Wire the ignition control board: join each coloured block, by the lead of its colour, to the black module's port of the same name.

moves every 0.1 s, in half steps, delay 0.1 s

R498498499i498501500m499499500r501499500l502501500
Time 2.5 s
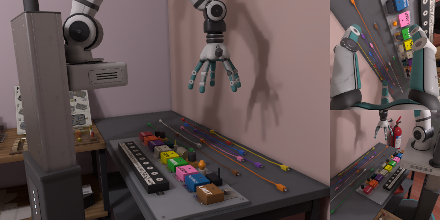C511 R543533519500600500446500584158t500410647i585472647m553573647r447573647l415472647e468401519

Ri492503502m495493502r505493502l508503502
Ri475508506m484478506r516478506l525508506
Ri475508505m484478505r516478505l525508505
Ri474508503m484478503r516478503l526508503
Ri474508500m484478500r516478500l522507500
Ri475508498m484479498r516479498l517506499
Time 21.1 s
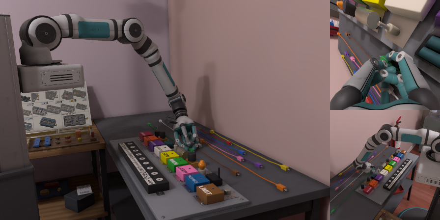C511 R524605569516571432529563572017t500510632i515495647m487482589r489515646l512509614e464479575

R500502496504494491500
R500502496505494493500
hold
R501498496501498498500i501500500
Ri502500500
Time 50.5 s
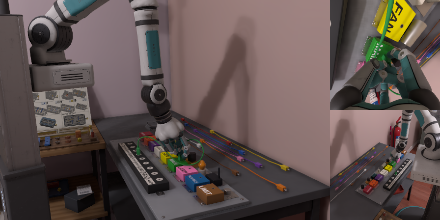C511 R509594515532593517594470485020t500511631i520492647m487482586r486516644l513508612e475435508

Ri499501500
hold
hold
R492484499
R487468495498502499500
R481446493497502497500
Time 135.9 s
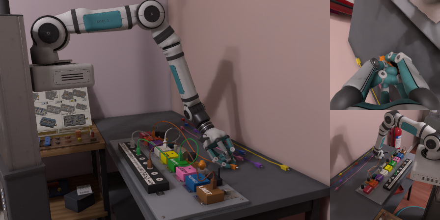C511 R556606517546572447507556582016t500511631i511496645m486481585r491512646l514508611e487467542

Ri492505494
hold
Ri493506495
Rt500507492
hold
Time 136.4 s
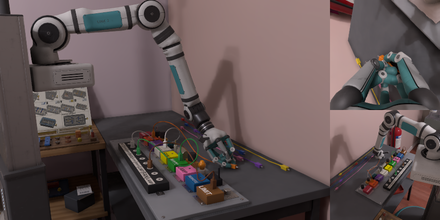C511 R557606517546572447507556582016t500511631i510495644m486481585r490511646l514508611e487468542

hold
R498484499
R496464500498498499500
R492442503
R486426507497496503500
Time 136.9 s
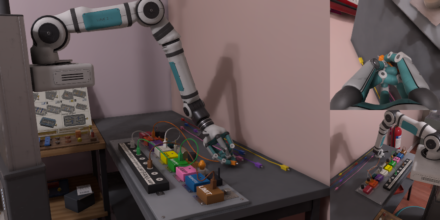C511 R556601517546571447506557582016t500511631i510495645m486481585r490511646l514508611e487464542

R477404514490488509500
R466392521483482515500
R449400529478474523500
R437418539471468534500
R428440545469464539500
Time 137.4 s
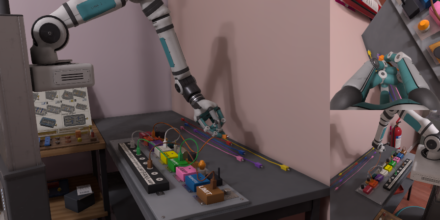C511 R547576523546570445484567573016t500511631i510495645m486481585r490511646l514508611e478442545

R425460548468462541500
R422474549470462542500
R422480549472462543500
R423484547472462543500
R424488545472462543500
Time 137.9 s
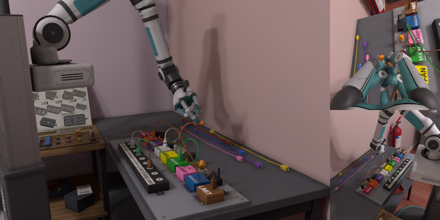C511 R527567536539570441438568539016t500511631i510495645m486481585r490510646l514508611e467430554

R426492546472462543500
R428494546474462543500
R426496546474462543500
R426498544474462543500
R427498542474462543500
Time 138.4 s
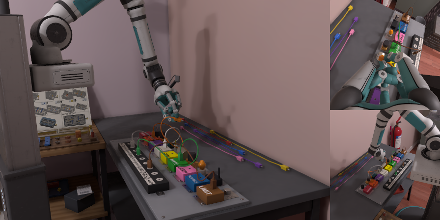C511 R507565548534569436409541496016t500511631i510495645m486481585r490510646l514508611e458427566

R429500543476460544500
R429500543477460542500
R429500543477460542500
R429502543476462544500
R429502543476462544500
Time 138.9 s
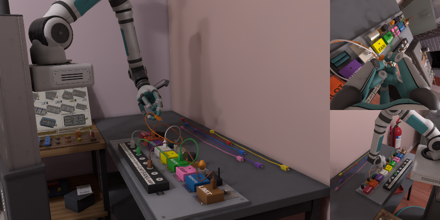C511 R487565561532566432410499456016t500511630i510495645m486481585r490510646l514508611e448427577

R429504543476460544500
R429504543477460542500
R426508546477460542500
R423516547477460542500
R426538544476464538500
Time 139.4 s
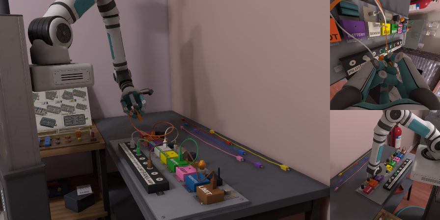C511 R468567573532563429441455433016t500511631i510495645m486481585r490510646l514508611e435430589

R438562536477470532500
R464576520483482521500
R490576504489494511500
R501560498496500505500
R501542496499502502500
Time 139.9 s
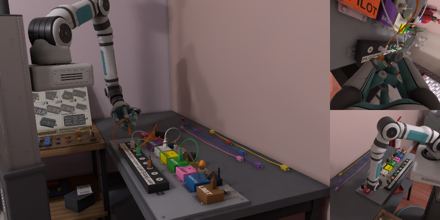C511 R457584580533557425465434434016t500511631i511495645m486481585r490510646l514508611e428448603

R499520497
hold
hold
R499498497500500500500
hold
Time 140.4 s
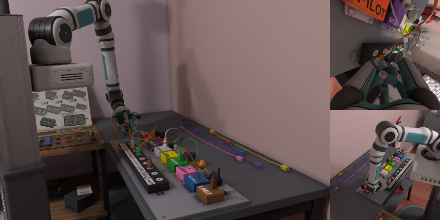C511 R457589580532557425465433434016t500511631i511495645m486481585r490510646l514508611e429453604

R501500498
R501502496501500503500
R503506497503500508500
R503508497503500510500
R501508496503500508500
R499508493
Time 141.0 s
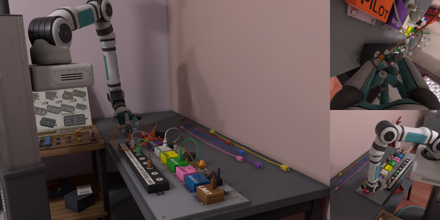C511 R458590580530559425467433434016t500511631i511495645m486481585r490510646l514508611e431454604

R497504490
R498504488
R497504490
R500506496
R500506500506500502500
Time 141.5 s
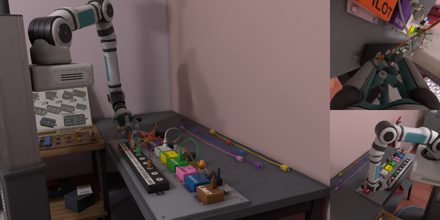C511 R457592578529560426469433433016t500511630i511495645m486481585r490510646l514508611e431454604

R501506498519500507500
R500506496530500512500
R500506496533500513500
R501508498533500513500
R501510498534500512500
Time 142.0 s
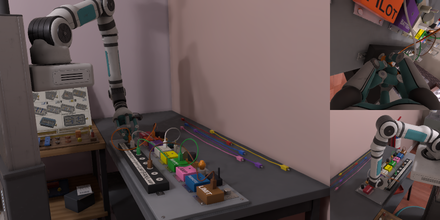C511 R457594578524574437473443422017t500512630i512498645m486481585r491512646l514508611e434447600

R501510496534500512500
R502512494533500513500
R501514496530500512500
R501514498520500508500
R501498498498500499500
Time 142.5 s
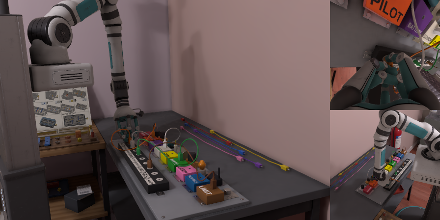C511 R457595579515591460478464409018t500513628i512498645m486482585r492513647l514509611e440438592

hold
hold
hold
hold
hold
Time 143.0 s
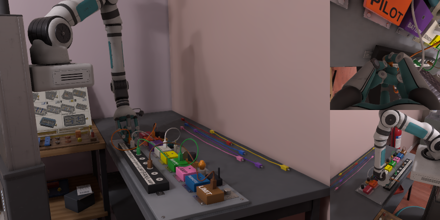C511 R457595579515590459478463410017t500512629i512497645m486482585r491512647l514508611e440438592

R502502494
R504502491
R503498493
R501496496
hold
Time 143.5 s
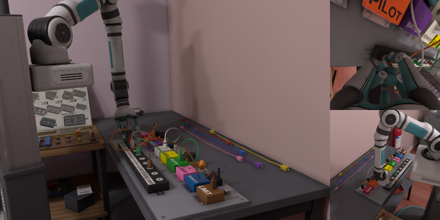C511 R457595579515590459478463410017t500512630i511496645m486482585r491511647l514508611e440437591

hold
Rt500506493i506498499r497504500
Ri511497500r495508500
Ri511497500r494509500
Ri511497500r496506500
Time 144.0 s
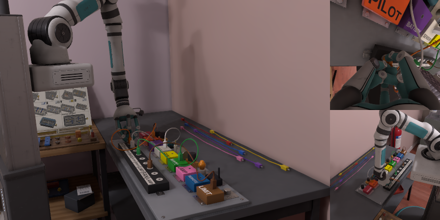C511 R457594578515590459478463410018t500511630i515495644m486481585r489513646l514508611e440437591

Rt500507492i503499501r500501501
Ri499501502r502498501
Ri496501502
Rr502498500
Rt500507493
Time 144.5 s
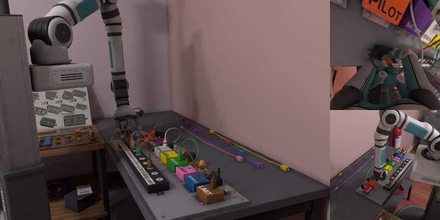C511 R457594578515590459478463410021t500511630i522493646m486481585r487517647l514508611e440437591

hold
Rt500506493
hold
R501496498
R499484504503498499500
R496470509503496497500
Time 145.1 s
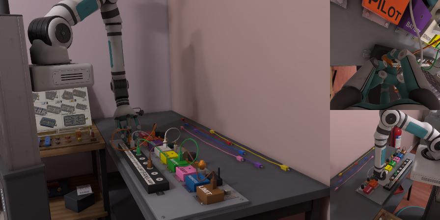C511 R457594579516590459478463410020t500511631i520493646m486481585r488516647l514508611e440437591

R491448516506494496500
R493428519509496493500t500507492
R500408511516510487500t500507492
R515400500518526481500
R539424488516542481500
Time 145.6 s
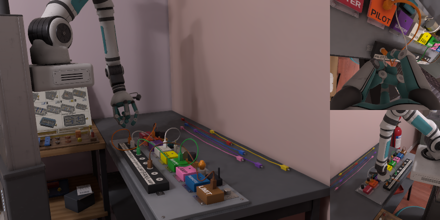C511 R456576583522592468473474407020t500511630i520493646m486481585r488516647l514508611e432422583

R558456480512554481500
R567478477510560480500
R566486479510560480500t500507493
R566490479508558480500
R565492478508558480500t500507492
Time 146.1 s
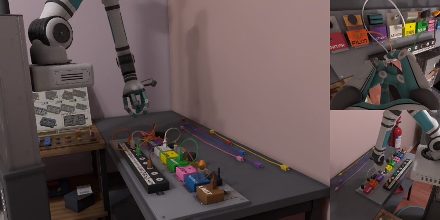C511 R472566578522592467428493431020t500511631i520493646m486481585r488516647l514508611e435414571

R565494477508558480500
R567496477509558478500
R567498477507558477500
R567498477507558477500
R568498475507558477500
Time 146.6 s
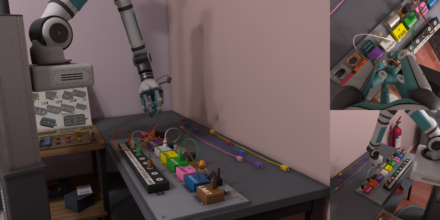C511 R490566573520590462403513479020t500511631i520493646m486481585r488516647l514508611e445417567

R568498475508556475500t500507492
R570500476508556475500
R570502476508556475500
R572504477508556475500
R572504477507556473500
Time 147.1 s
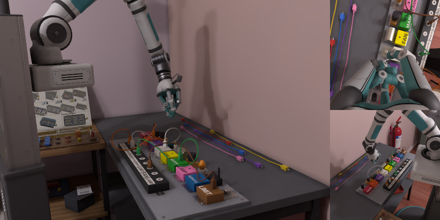C511 R509566567519589458412534532020t500511631i520493646m486481585r488516647l514508611e454422564

R572506475507556473500
R572508475507556473500t500507492
R572512477507556473500
R572514477507554471500
R572516475507554471500
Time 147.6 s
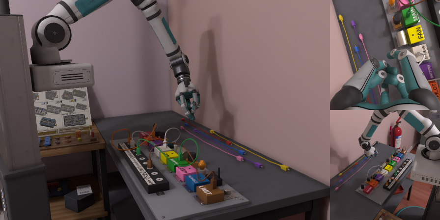C511 R529569561517587454451548573020t500511631i520493646m486481585r488516647l514508611e465431561

R572520475507554471500
R572528475507554471500
R575536474508554469500
R582548473508550469500t500507492
R587556470507544473500
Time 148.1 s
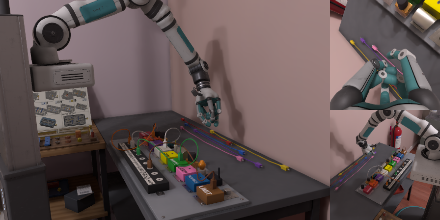C511 R550577555517586451506548587020t500511631i520493646m486481585r488516647l514508611e475445558

R577558470504530478500
R556554473503518486500
R532542478503508493500
R514532486501502496500
R503516493t500507492
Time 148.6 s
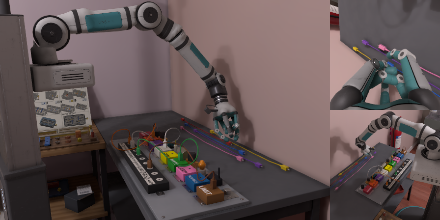C511 R566591549517585451531543585020t500511631i520493646m486481585r488516647l514508611e484467554

hold
hold
R498498499
R499500497498500499500
R503510488493500497500
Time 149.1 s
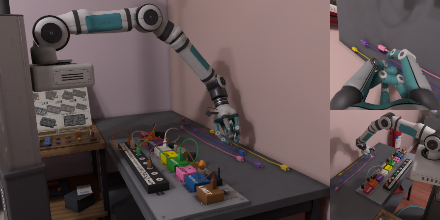C511 R566592548518585451531543585020t500511631i520493646m486481585r488516647l514508611e484469554

R505520476487500495500
R508534464480500492500t500507492
R510542459476500490500
R508544464480498492500
R506538474485498494500
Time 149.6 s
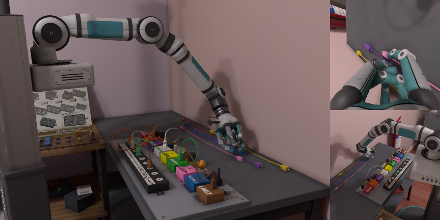C511 R568600540522575438534554577020t500511631i520493646m486481585r488516647l514508611e485480554

R504528484
R501516492
R500504496t500507492
hold
R497502497
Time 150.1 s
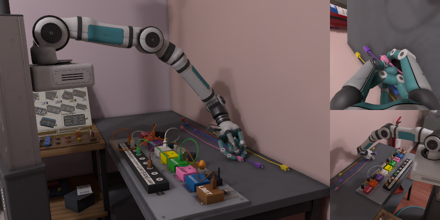C511 R569605537525572435535556575019t500511631i520493646m486481585r488515646l514508611e485489554

hold
Ri490504500r507492499
Ri484505494r511486493
Ri483506492r512486491
Rt500507492i480507486r514484486
Ri480509486r515485486
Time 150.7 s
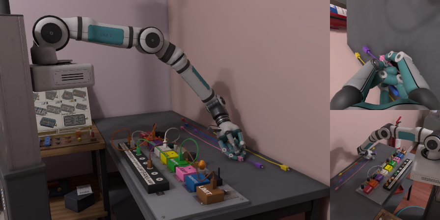C511 R569606537524572435534556575014t500511631i512494646m486481585r491508645l514508611e485490554

hold
Ri482510487
hold
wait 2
R499482497
R497466497
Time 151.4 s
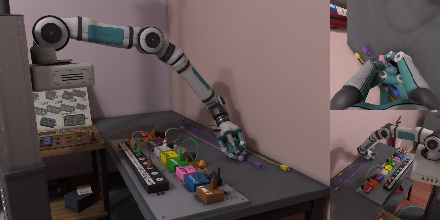C511 R569606537524572435534556575014t500511631i511493645m486481585r491506645l514508611e485490554

R487446490
R473436481503500503500
R466430471511500500500
R461432467519498497500
R456432465527498491500
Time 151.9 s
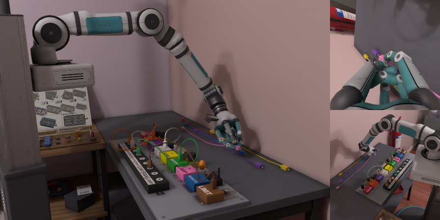C511 R565593534524574437534554577014t500511630i511493645m486481585r491506645l514508611e485470552

R451432461538500487500
R448434458545504486500
R443438454549508485500
R438442449553512485500
R434452445557516486500
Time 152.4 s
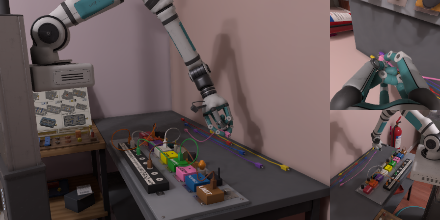C511 R553576524534588466540520590014t500511631i511493645m486481585r491506645l514508611e476435537

R432462445556520488500
R434474445556524490500
R433484447555526492500
R432494449555528496500
R433498452556528499500
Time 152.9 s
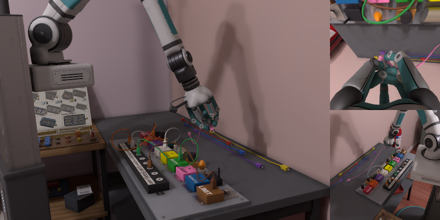C511 R536566511542591505556470577014t500511631i511493645m486481585r491506644l514508611e463419515

R438502451554528500500
R441506453554528500500
R442512455554528500500
R445518459554526500500
R458542466555524503500
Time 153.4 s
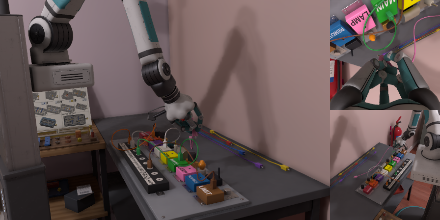C511 R520567499548579537571440536014t500511630i511493645m486481585r491506644l514508611e458422493

R469568475552520504500
R482580486540512503500
R493576495525506503500
R499560502512502503500
R499542504504500501500
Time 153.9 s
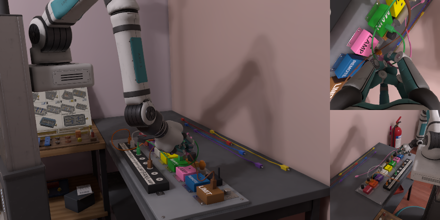C511 R513583494553562558576435499014t500511631i511493645m486481585r491506644l514508611e463445472

R497522501
hold
hold
hold
R499498502
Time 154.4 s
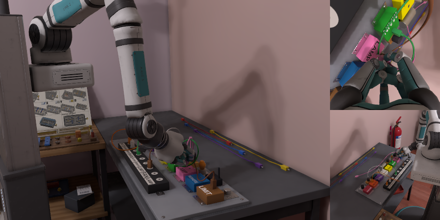C511 R513589494552561560577436498014t500511631i511493645m486481585r491506644l514508611e464451470

hold
R499498504
R499498504
hold
hold
R506490502499500502500
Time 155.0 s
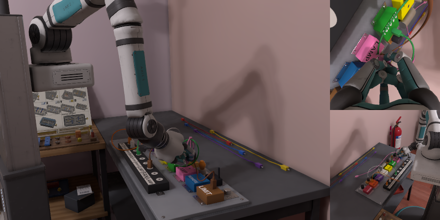C511 R513589494552561560577436498014t500511631i511493645m486481585r491506644l514508611e464451470

R509484506
R506488513497500501500
R501498520
R501510518
R501518509
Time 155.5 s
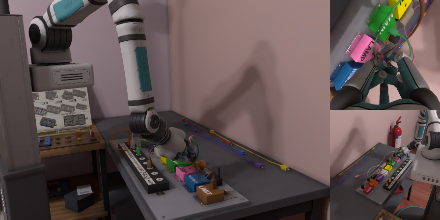C511 R515588497552562559578437499013t500511631i511493645m486481585r491506644l514508611e465449473

R499516502
R500510500
R496506500
R493500497
R486498488
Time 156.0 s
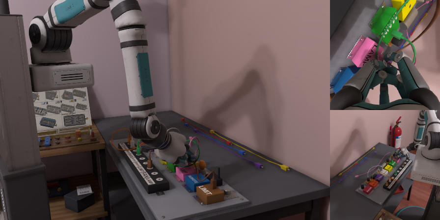C511 R515591497552562559578437499014t500511630i511493645m486481585r491506644l514508611e467452473

R480498481
R474498479
R474498479
R475498477
R478498480
